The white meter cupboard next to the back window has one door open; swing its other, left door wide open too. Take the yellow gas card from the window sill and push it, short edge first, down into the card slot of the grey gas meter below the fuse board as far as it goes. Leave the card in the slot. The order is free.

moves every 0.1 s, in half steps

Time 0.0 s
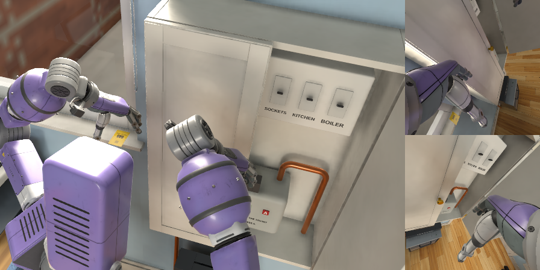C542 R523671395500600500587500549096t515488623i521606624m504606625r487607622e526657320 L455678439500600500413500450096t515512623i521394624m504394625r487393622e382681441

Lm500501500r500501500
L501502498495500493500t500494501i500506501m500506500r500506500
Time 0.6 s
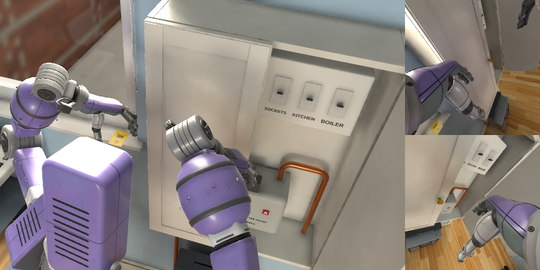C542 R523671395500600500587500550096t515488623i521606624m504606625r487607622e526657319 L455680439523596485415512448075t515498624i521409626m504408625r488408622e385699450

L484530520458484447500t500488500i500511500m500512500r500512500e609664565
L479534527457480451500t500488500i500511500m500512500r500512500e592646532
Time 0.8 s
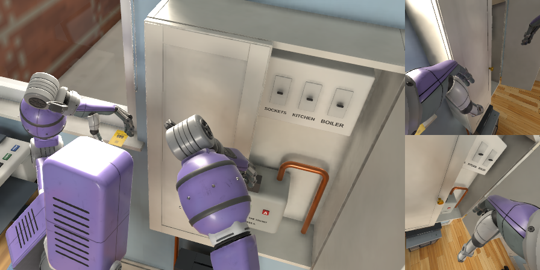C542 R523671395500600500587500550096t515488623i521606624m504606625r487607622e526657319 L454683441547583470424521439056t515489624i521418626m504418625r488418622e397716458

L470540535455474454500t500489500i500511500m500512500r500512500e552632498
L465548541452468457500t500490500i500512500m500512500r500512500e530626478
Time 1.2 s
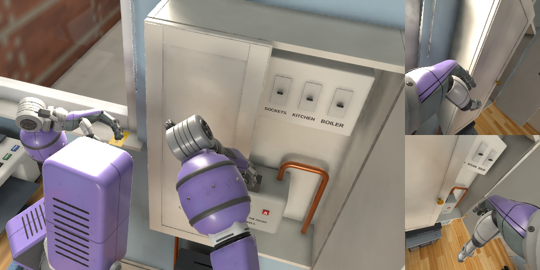C542 R523671395500600500587500550096t515488623i521606624m504606625r487607622e526657320 L449692449577551461447517417030t515477625i521432626m504432625r488430622e406744454

L478558554453458473500t500497500i500503500m500503500r500504500e480598438
L480562558450456476500t500501500i500502500m500501500r500503500e467592426
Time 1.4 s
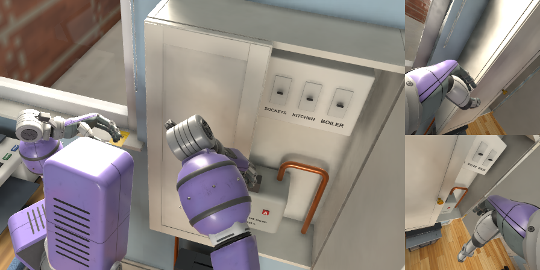C542 R523671395500600500587500550096t515488623i521606624m504606625r487607622e526657320 L447697455587536466462505408026t515474625i521433626m504433625r488433622e404754448

L483564558449458478500t500495499i500504499m500503499e457578418
L485568562446456478500t500498500i500501500m500501500e450570408
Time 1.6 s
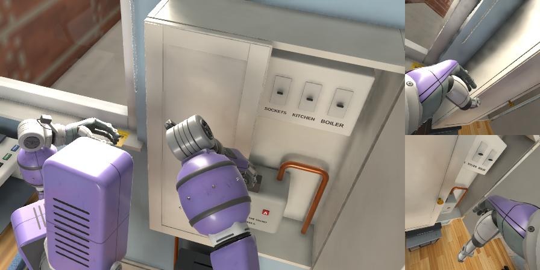C542 R523671395500600500587500550096t515488623i521606624m504606625r487607622e526657320 L446704462594523474476490404023t515473624i521436625m504434625r488434622e400763440

L486566560448458479500i500499500e454554410
L483568558448458479500e475546422
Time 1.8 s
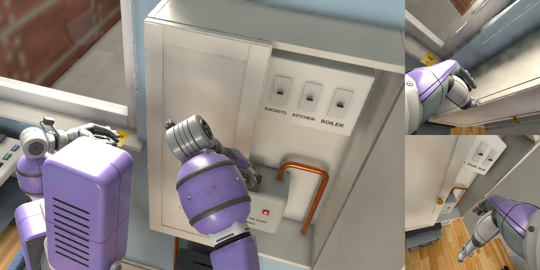C542 R523671395500600500587500550096t515488623i521606624m504606625r487607622e526657320 L444710469598511486489472405023t515472624i521435625m504434625r488434622e395769430

L481568556447458476500
L481568554449458475500
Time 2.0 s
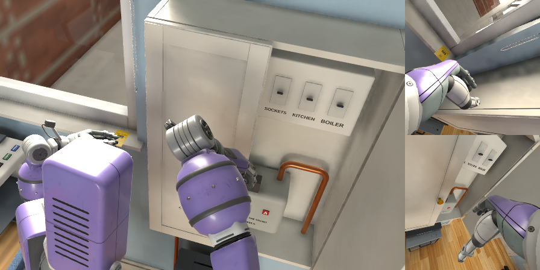C542 R523671395500600500587500550096t515488623i521606624m504606625r487607622e526657319 L442717475600501499500455411024t515473624i521434625m504434625r488434622e395774423

L480568551449456475500
L480570545450456476500
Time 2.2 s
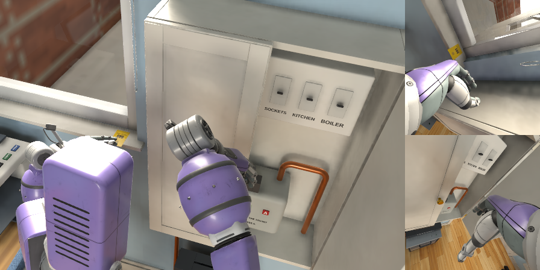C542 R523671395500600500587500550096t515488623i521606624m504606625r487607622e526657319 L440724481599493516508439422024t515473624i521434625m504434625r488434622e397777418

L481570544450454476500
L482570542451454475500
